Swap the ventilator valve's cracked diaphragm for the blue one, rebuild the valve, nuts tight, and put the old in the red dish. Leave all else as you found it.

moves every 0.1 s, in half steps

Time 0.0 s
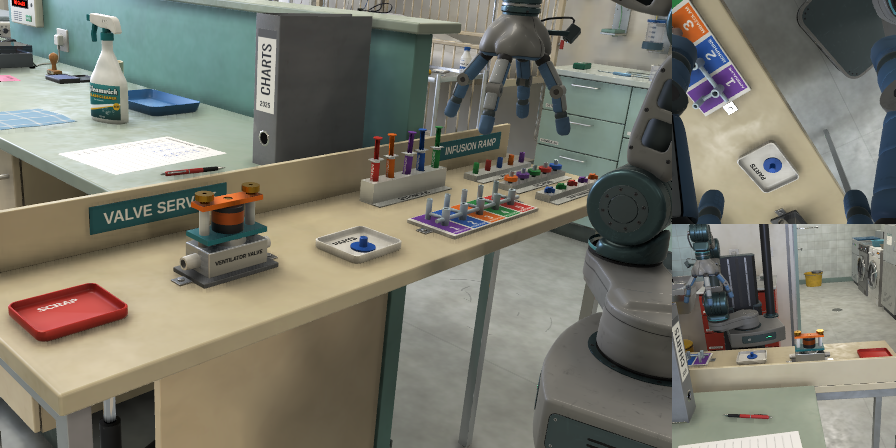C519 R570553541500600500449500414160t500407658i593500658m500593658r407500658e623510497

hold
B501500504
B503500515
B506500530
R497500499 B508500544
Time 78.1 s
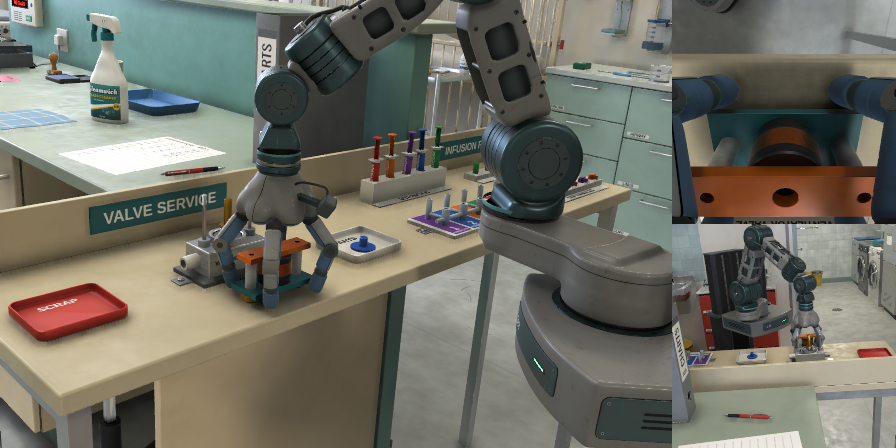C519 R483606486500600500400500500096t500442657i558500657m500558657r442500657e540497491

Rt500498500i502500500m500502500r498500500
Rt500501501
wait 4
R500480500
R500458500t500506500i493500500m500494500r506500500
R498434501t500512500i487500500m500488500r512500500
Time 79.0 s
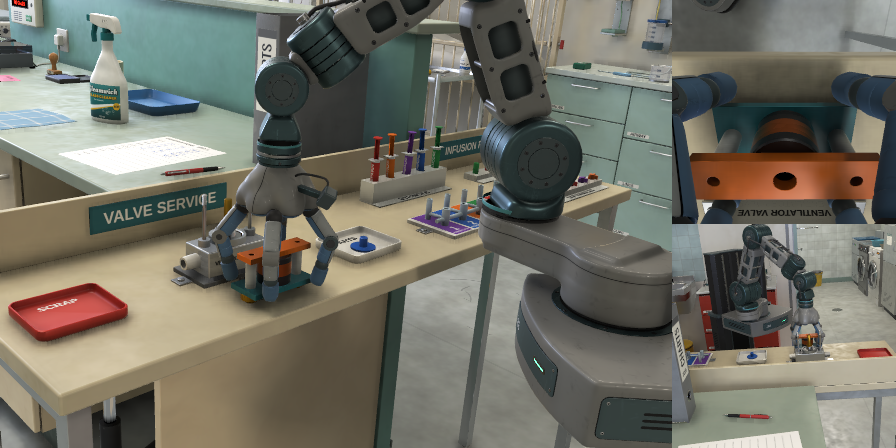C519 R483602486500600500400500500099t500441658i559500657m500559657r441500657e542496491

R495416504t500512500m500488500r512500500
R488410512t500512500i488500500m500488500r512500500
R479412521t500512500i489500500m500488500r512500500
R463424535t500512500i489500500m500488500r512500500
R453438546t500512500i489500500m500488500r512500500
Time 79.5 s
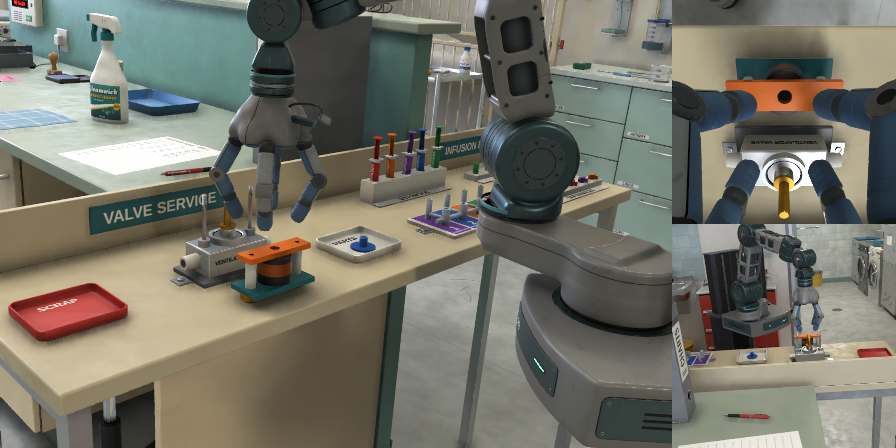C519 R478580490500600500400500500061t500461658i541500657m500541657r459500657e547494492

R444458555t500512500i489500500m500488500r512500500
R439476559t500512500i489500500m500488500r511500500
R447496551i489500500m500488500r512500500
R460512541t500506500i490500500m500495500r506500500
R476522524t500504500i496500500m500495500r505500500
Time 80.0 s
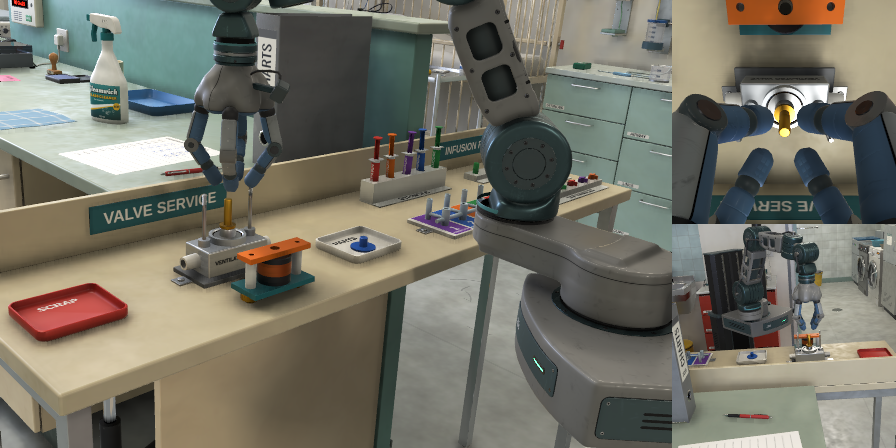C519 R465574503501600500400501500031t500476658i527500657m500526657r474500657e535499495

R489526510i496500500m500497500r504500500
R498516501t500503498i497500498m500495498r505500498
Rt500500499i498500500m500498500r502500500
R500500500t500499500
Rt500499501
hold
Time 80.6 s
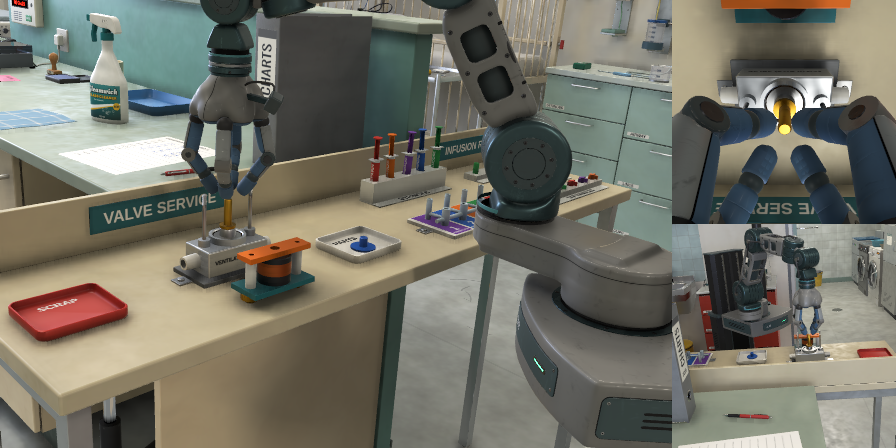C519 R463578505500600500400500500024t500478657i522500657m500522657r478500657e533500496

hold
R501508497
R501518497
R500528500
R500532500
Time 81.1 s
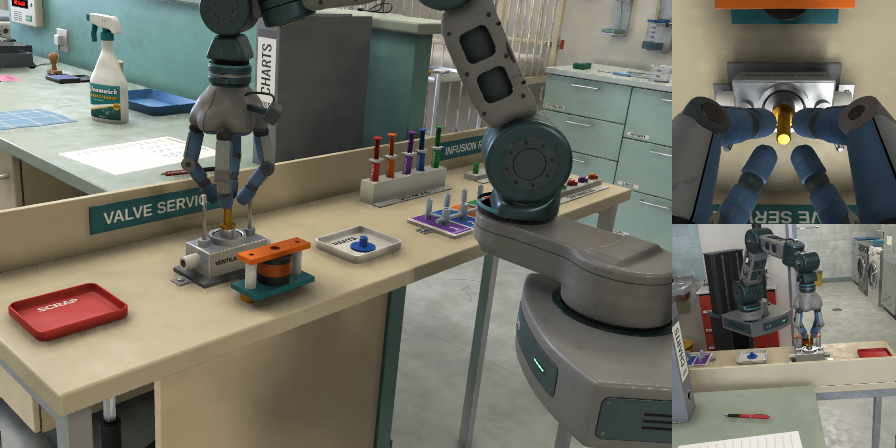C519 R463582505500600500400500500024t500479657i522500657m500522657r478500657e533500496

R500528500
R500518500t500505500i496500500m500495500r505500500
R500508500
R500504500t500505500i496500500m500495500r505500500
Rt500505500i496500500m500495500r505500500
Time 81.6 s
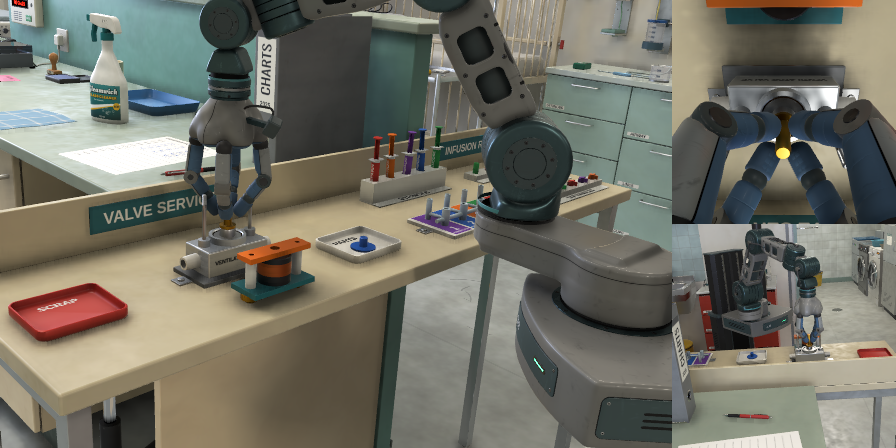C519 R463586505500600500400500500015t500483657i518500657m500517657r483500657e532501496

Rt500505500i496500500m500495500r505500500
Rt500505500i496500500m500495500r505500500
Rt500500499i496500500m500499500r501500500
R500498500t500500499i495500500m500500499r500500499
R500486500t500503498i499500499m500496498r504500498
R497474504t500507498i495500497m500491496r509500496
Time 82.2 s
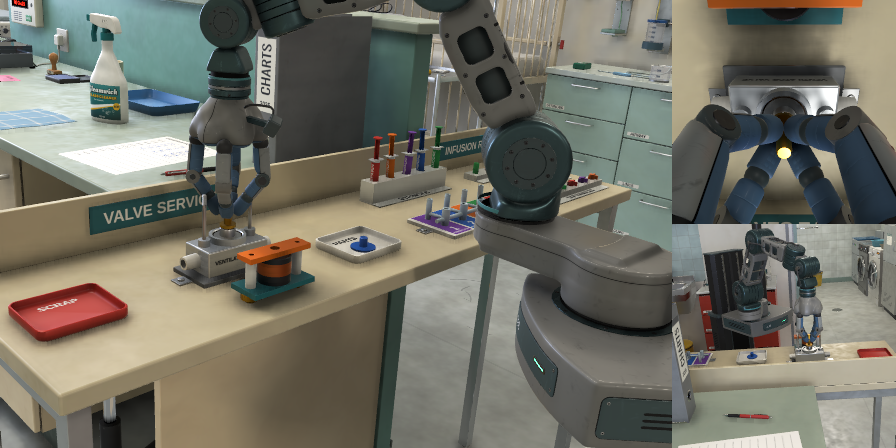C519 R463586505500600500400500500010t500486657i514500658m500515658r485500658e532500496

R486466518t500508497i493500495m500489495r512500495
R472472535i492500496
R455502554i491500495m500488494r511500494
R445538567t500508496i490500495m500487494r512500494
R450570563t500509496i489500494m500486493r514500493
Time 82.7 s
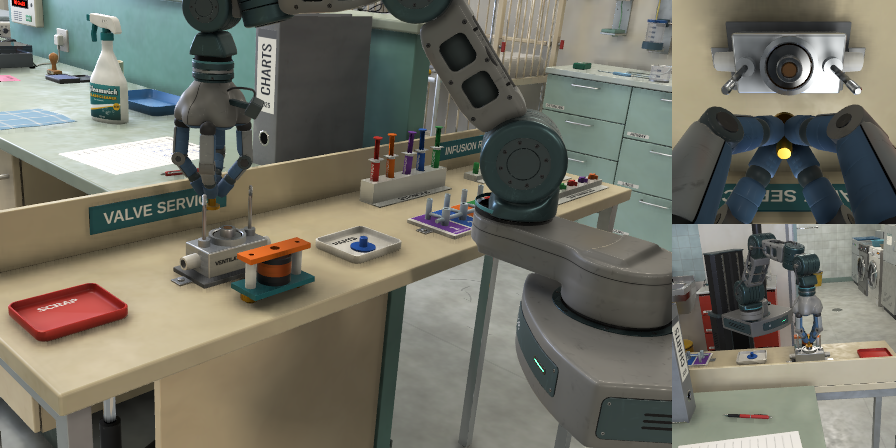C519 R455583516501600500400501500007t500488657i513500657m500514658r487500658e523506500

R462586546e454556530
R479580525e472542520
R492564511
R497542504
R500526500t500506497i492500496m500490495r510500495
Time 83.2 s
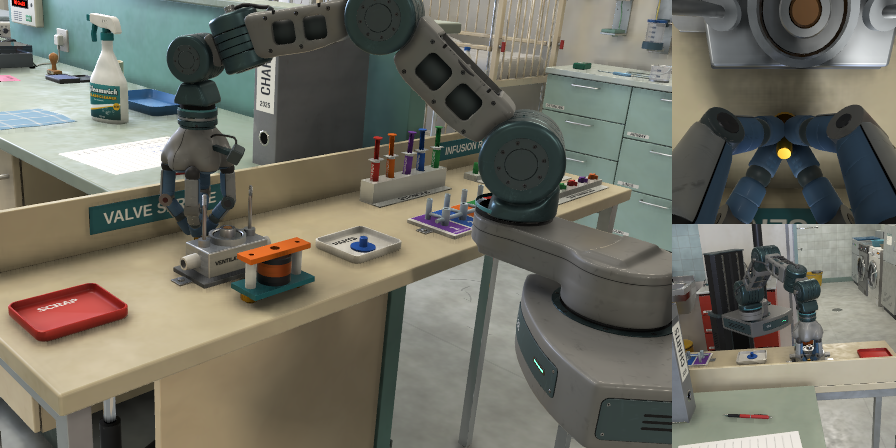C519 R449601523501600500400501500007t500488658i513500657m500514658r487500658e515516504

R501514502t500502499i497500499m500496499r503500499
Rt500499500i501500500m500501500r499500500
Rt500497500i503500500m500503500r497500500
Rt500495500i505500500m500505500r495500500
Rt500491499i510500500m500508499r492500499
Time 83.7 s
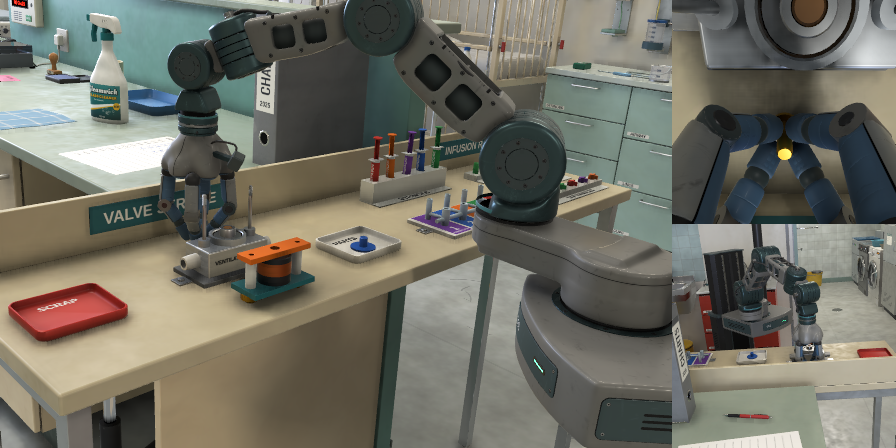C519 R449603523500600500400500500013t500485658i516500657m500517658r484500658e515516504

Ri507500500m500506499r494500499
Rt500496500i503500500m500503499
Rr499500500
hold
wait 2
R499484498
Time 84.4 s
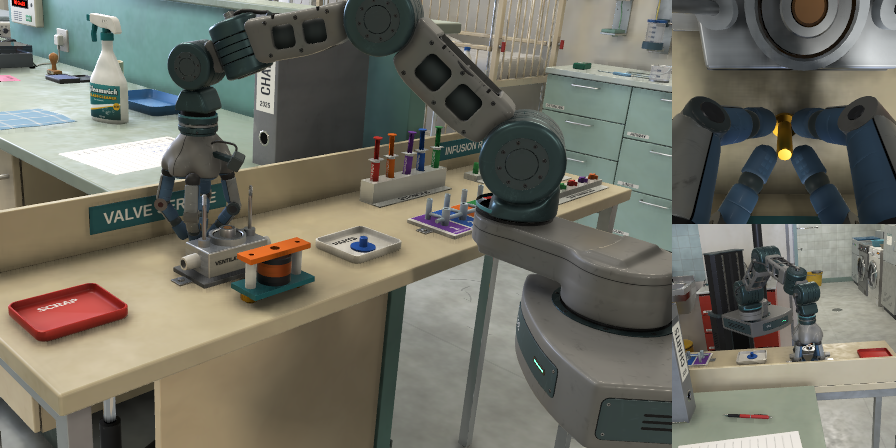C519 R449603523500600500400500500025t500478658i521500657m500522657r478500658e515516504

R501464497
R505432496
R510408489t500499500i501500500m500501500r499500500
R525400468
R543410445
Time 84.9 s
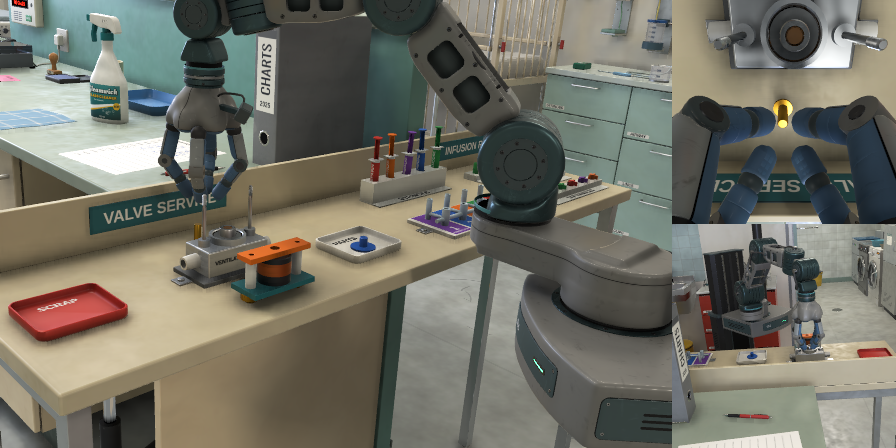C519 R453582518500600500400500500026t500477658i522500657m500522657r478500658e521509501

R556442430
R556482430
R541528450
R522560472
R508570489
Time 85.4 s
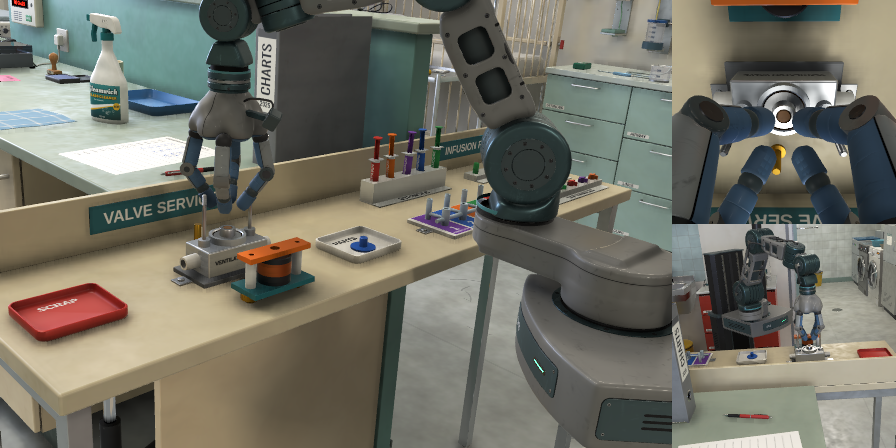C519 R463586505500600500400500500026t500477658i522500657m500523657r477500658e532500495

R503562496e489514510
R502544499
R501526502t500505500i496500500m500496500r505500500
R500514500
Rt500501500i499500500m500499500r501500500
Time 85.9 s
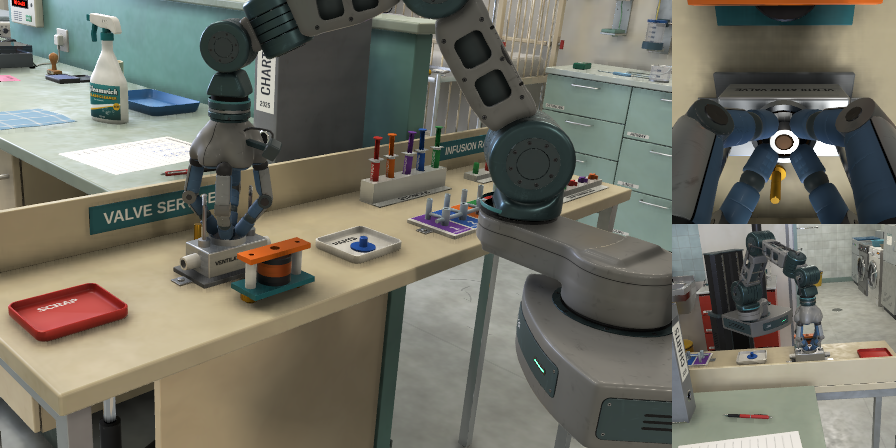C519 R463594505500600500400500500021t500481658i520500657m500520657r480500658e530503497

Rt500501498i497500498m500496498r505500497
Rt500504497i492500496m500491496r509500495
Rt500506497i490500495m500489495r512500494
hold
R500500500r511500495
R500486500
R500464500
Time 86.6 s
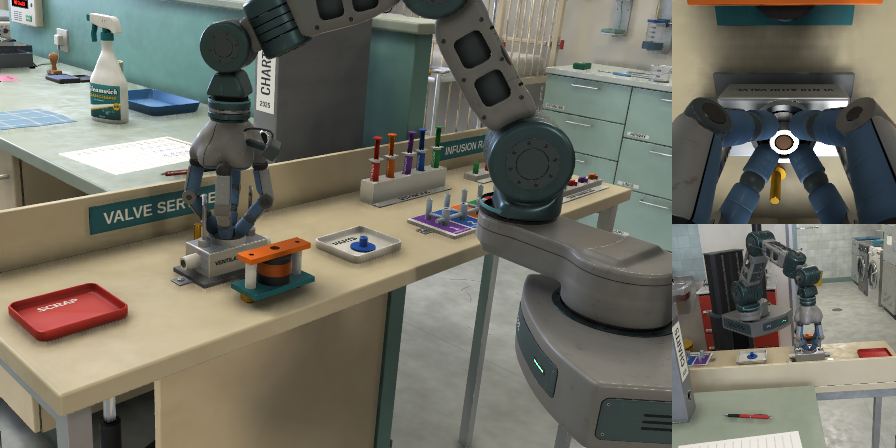C519 R463594505500600500400500500020t500481656i519500656m500520657r480500657e530502497

R499426498t500503499i494500498m500494497r507500497
R497398493
R492400473t500504498i493500497m500492496r508500496
R487424453t500505498i491500496m500491496r510500496
R481472427t500506497i490500495m500490495r511500495
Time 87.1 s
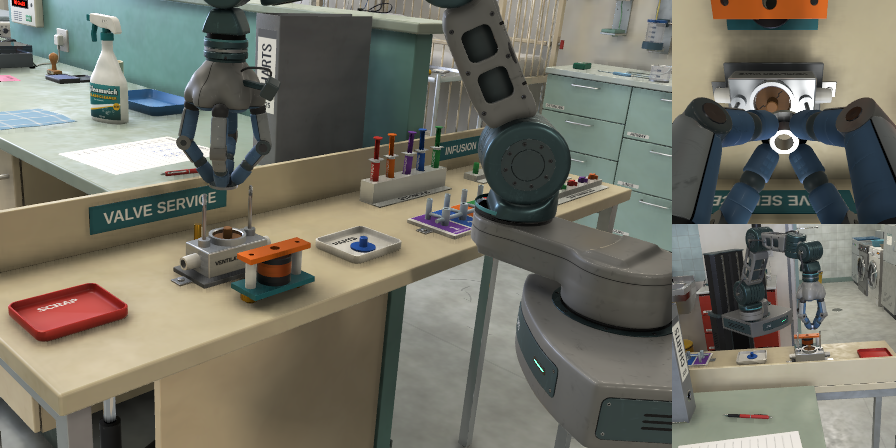C519 R462571500500600500400500500020t500481656i519500657m500520657r480500657e533499493

R476522410
R473564404
R475590408t500505498
R480604419
R483608431e459530473
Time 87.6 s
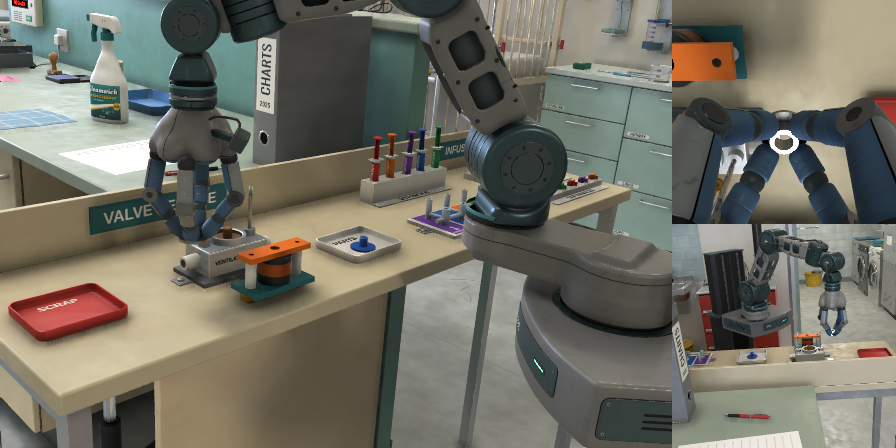C519 R455588476501600500400501500019t500481656i519500656m500519656r480500657e524502482

R489596452
R494578472
R497554488
R499532498t500504498i493500497m500493497r508500496
R501514502t500501500i498500499m500497499r503500499
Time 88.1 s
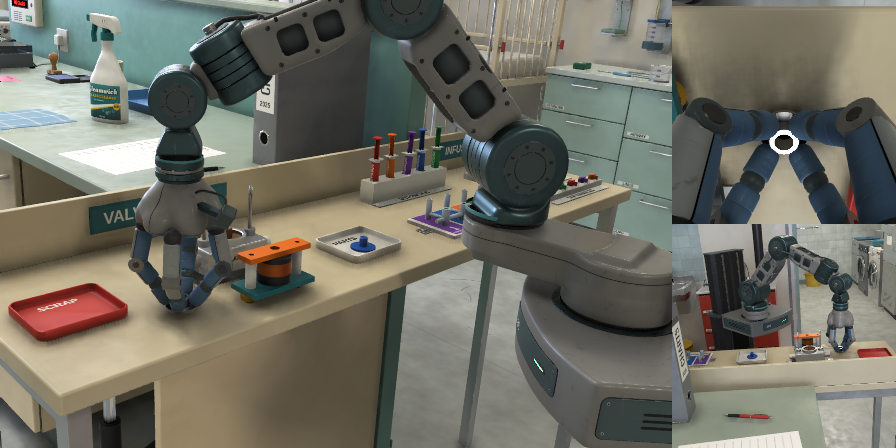C519 R453606469501600500400501500019t500481656i519500656m500519656r480500657e516508479

Rt500499500i501500500m500501500r499500500
Rt500497500i503500500m500503500r497500500
Rt500495500i504500500m500505500r495500500
Ri504500500
Rr496500500
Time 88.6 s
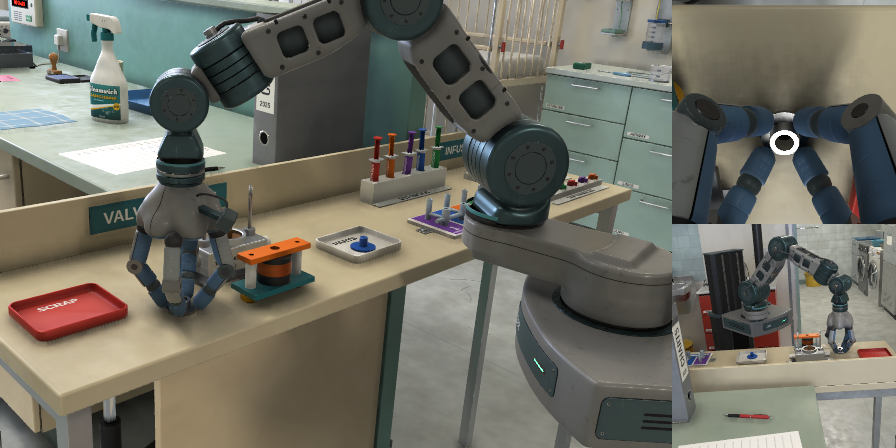C519 R453607469500600500400500500030t500475657i524500657m500525657r475500657e516509479

Rt500498500i503500500m500502500
Rr498500500
Rt500498501i502500501m500502501
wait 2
R500482500
R501460502t500505500i495500500m500495500r504500500
R504428514
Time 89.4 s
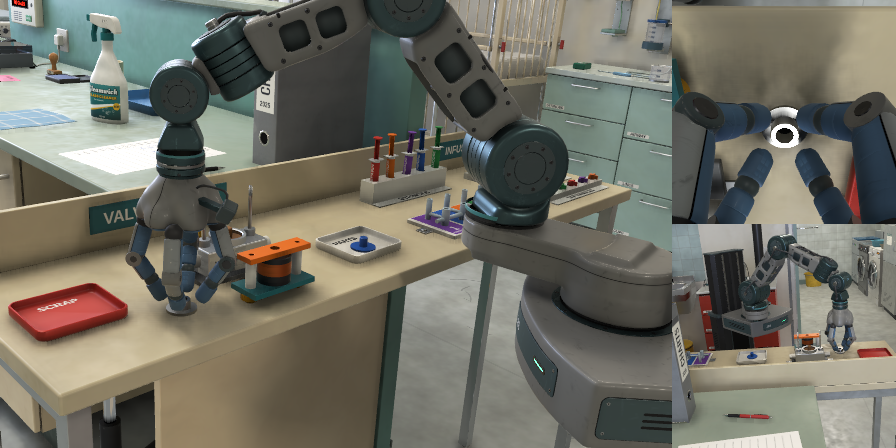C519 R453605469500600500400500500035t500473658i527500657m500527658r473500657e518507479

R506402528r504500500
R513390551t500503499i496500499m500496499r504500499
R519394573t500506497i492500496m500491496r508500496
R524410595t500501500i499500500m500499500r501500500
R528432606t500499501i502500501
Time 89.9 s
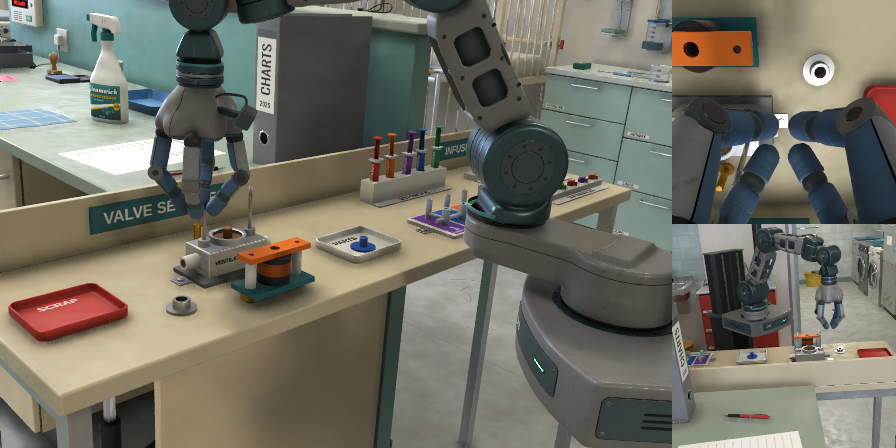C519 R457577484500600500400500500017t500481656i518500655m500518656r482500655e529500486

R528468608m500504502
R525506596i502500501
R516548563r499500501e507510534
R508574532
R504570509
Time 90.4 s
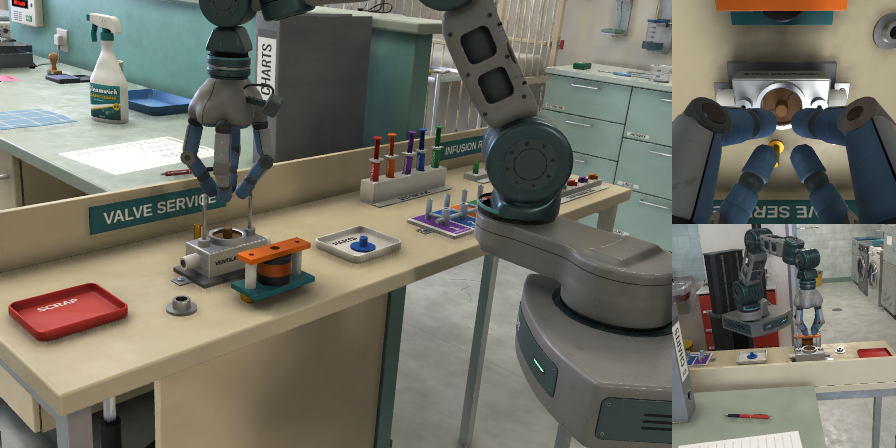C519 R463581505500600500400500500023t500479658i521500657m500521657r478500657e533500496

R500550500
R500526500
hold
hold
hold
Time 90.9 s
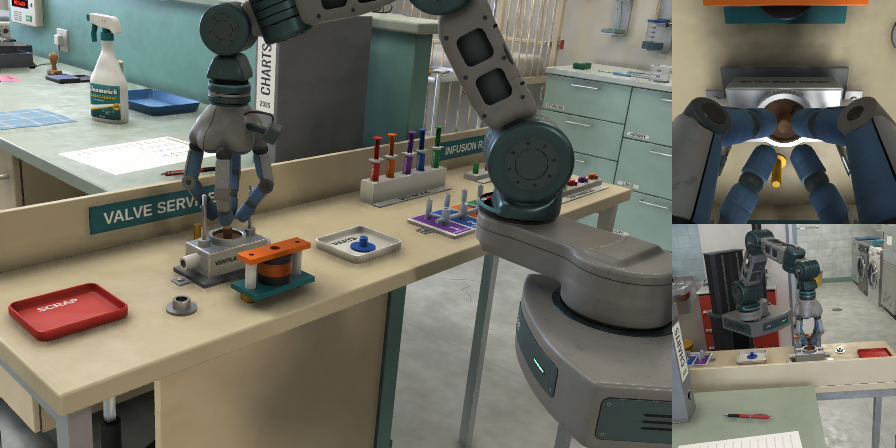C519 R463588505500600500400500500023t500479658i521500657m500521657r478500658e531501496

R499512498
R499526498
R499528498
R500522500t500505500i495500500m500495500r505500500
R500512500
